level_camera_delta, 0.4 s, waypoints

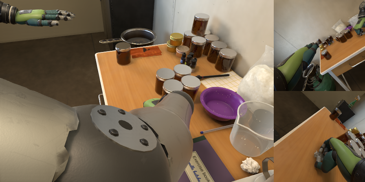R 51 505 377, 0 100 0, -29 0 96, 5, tips 17 31 107, 18 59 108, 6 43 74, -10 40 66, -21 39 59. L -313 328 662, 49 86 12, -84 50 -21, 30, tips 56 -104 74, 26 -143 97, 4 -153 102, -18 -144 97, -39 -120 88. Camera 1181, 0 68 73, 100 -1 0

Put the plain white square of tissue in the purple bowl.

R501501499500500500495t500505499i500492500m500500500r500500500l500500500 L501500500500500500499t500500500i500501500m501500501r500499500l499498496
